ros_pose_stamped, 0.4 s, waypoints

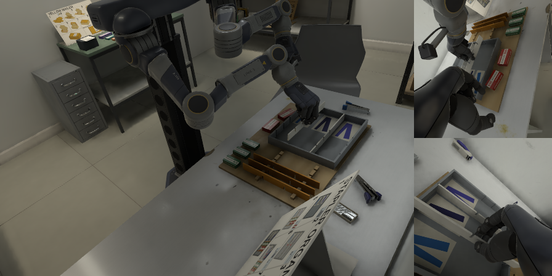R 537 61 818, 2 -3 -100, 100 -1 2, 0, tips 15 39 124, 24 53 126, 6 53 125, -10 42 56, -22 42 51. L 359 201 881, 0 0 -100, -70 71 0, 24, tips 15 -20 124, 15 -75 126, 6 -43 75, -10 -40 66, -21 -39 60. Base. Camera 894 -675 1397, -61 50 -61, 72 68 -16
right_pose: {position: {x: 0.5370, y: 0.0609, z: 0.8184}, orientation: {x: 0.710, y: 0.705, z: -0.003, w: 0.015}}
right_gripper: {position: 0.0000}
right_thumb: {thumb_x: 0.0154, thumb_y: 0.0389, thumb_z: 0.1240}
right_index: {index_x: 0.0240, index_y: 0.0534, index_z: 0.1255}
right_middle: {middle_x: 0.0064, middle_y: 0.0534, middle_z: 0.1250}
right_ring: {ring_x: -0.0100, ring_y: 0.0423, ring_z: 0.0560}
right_little: {little_x: -0.0220, little_y: 0.0422, little_z: 0.0509}
left_pose: {position: {x: 0.3593, y: 0.2014, z: 0.8812}, orientation: {x: -0.381, y: 0.924, z: 0.000, w: 0.001}}
left_gripper: {position: 0.0242}
left_thumb: {thumb_x: 0.0150, thumb_y: -0.0199, thumb_z: 0.1240}
left_index: {index_x: 0.0153, index_y: -0.0747, index_z: 0.1256}
left_middle: {middle_x: 0.0061, middle_y: -0.0434, middle_z: 0.0747}
left_ring: {ring_x: -0.0099, ring_y: -0.0401, ring_z: 0.0664}
left_little: {little_x: -0.0209, little_y: -0.0393, little_z: 0.0596}
base: {forward: 0.0000, left: 0.0000, turn_left: 0.000}

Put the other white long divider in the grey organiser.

right_pose: {position: {x: 0.5380, y: 0.0606, z: 0.8127}, orientation: {x: 0.709, y: 0.705, z: -0.001, w: 0.017}}
right_thumb: {thumb_x: 0.0164, thumb_y: 0.0489, thumb_z: 0.1207}
right_index: {index_x: 0.0224, index_y: 0.0482, index_z: 0.1233}
right_middle: {middle_x: 0.0059, middle_y: 0.0481, middle_z: 0.1222}
right_ring: {ring_x: -0.0104, ring_y: 0.0418, ring_z: 0.0567}
right_little: {little_x: -0.0216, little_y: 0.0422, little_z: 0.0507}
left_pose: {position: {x: 0.3593, y: 0.2009, z: 0.8813}, orientation: {x: -0.381, y: 0.924, z: 0.000, w: 0.001}}
left_gripper: {position: 0.0237}
left_thumb: {thumb_x: 0.0152, thumb_y: -0.0197, thumb_z: 0.1240}
left_index: {index_x: 0.0147, index_y: -0.0745, index_z: 0.1249}
left_middle: {middle_x: 0.0060, middle_y: -0.0428, middle_z: 0.0743}
left_ring: {ring_x: -0.0100, ring_y: -0.0401, ring_z: 0.0665}
left_little: {little_x: -0.0212, little_y: -0.0389, little_z: 0.0600}
base: {forward: -0.0002, left: 0.0005, turn_left: 0.000}
